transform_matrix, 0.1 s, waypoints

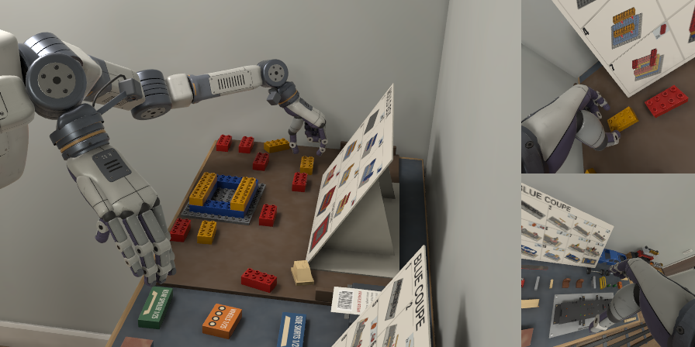R 621 -65 1224, 0 0 -100, 100 0 0, 96, tips 15 -12 123, 21 106 124, 4 106 125, -13 107 122, -28 104 102. L 239 857 919, 0 0 -100, -85 -53 0, 28, tips 15 -17 124, 15 -76 125, 6 -44 74, -10 -41 66, -21 -39 60. Base. Camera 1239 -588 1742, -56 70 -45, 77 63 2
right matrix: 0.000 1.000 -0.001 0.621 1.000 0.000 0.000 -0.065 0.000 -0.001 -1.000 1.224; gripper: 0.096; thumb: 0.015 -0.012 0.123; index: 0.021 0.106 0.124; middle: 0.004 0.106 0.125; ring: -0.013 0.107 0.122; little: -0.028 0.104 0.102
left matrix: 0.535 -0.845 -0.003 0.239 -0.845 -0.535 -0.002 0.857 0.000 0.004 -1.000 0.919; gripper: 0.028; thumb: 0.015 -0.017 0.124; index: 0.015 -0.076 0.125; middle: 0.006 -0.044 0.074; ring: -0.010 -0.041 0.066; little: -0.021 -0.039 0.060
base: 0.000 0.000 0.000

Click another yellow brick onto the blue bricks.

right matrix: 0.000 1.000 -0.001 0.621 1.000 0.000 0.000 -0.065 0.000 -0.001 -1.000 1.223
left matrix: 0.533 -0.846 -0.004 0.239 -0.846 -0.533 0.000 0.857 -0.002 0.003 -1.000 0.916; thumb: 0.015 -0.016 0.124; index: 0.016 -0.077 0.125; little: -0.021 -0.039 0.059
